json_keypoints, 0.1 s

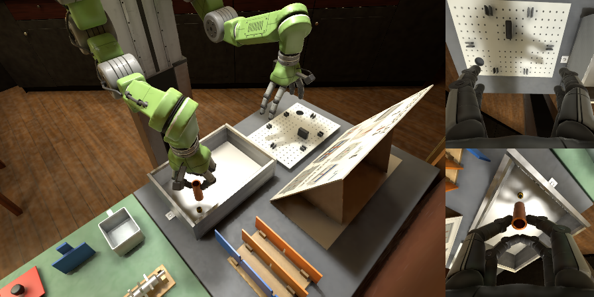R 445 -197 122, -9 12 -99, -79 -62 -1, 17, tips 18 -16 145, 18 16 146, -18 5 142, -18 -5 142. L 403 189 134, 0 0 -100, 0 -100 0, 126, tips 18 74 147, 18 -74 147, -18 -74 147, -18 74 147. Base. Camera 801 -383 660, -54 42 -73, 66 75 -6
{"right": {"points": [455.5, -211.5, 240.3, 459.4, -185.6, 121.8, 430.7, -208.2, 121.5], "thumb": [18.5, -16.5, 145.3], "index": [18.4, 16.1, 145.5], "middle": [-18.4, 4.9, 141.6], "ring": [-18.4, -4.8, 141.6]}, "left": {"points": [402.3, 188.9, 254.0, 402.6, 115.9, 133.9, 402.6, 262.0, 134.0], "thumb": [18.4, 74.0, 146.6], "index": [18.4, -74.1, 146.5], "middle": [-18.4, -74.1, 146.5], "ring": [-18.4, 74.1, 146.5]}, "base": [0.0, 0.0, 0.000]}

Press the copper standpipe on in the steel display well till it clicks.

{"right": {"points": [458.6, -217.8, 224.7, 456.8, -196.5, 106.1, 439.6, -210.1, 106.0], "thumb": [18.4, 10.2, 131.4], "index": [18.4, -21.9, 123.5], "middle": [-18.4, -20.6, 124.4], "ring": [-18.4, 20.6, 124.4]}, "left": {"points": [402.6, 189.0, 253.8, 402.9, 115.9, 133.9, 402.8, 262.0, 133.8]}, "base": [0.1, 0.0, 0.000]}
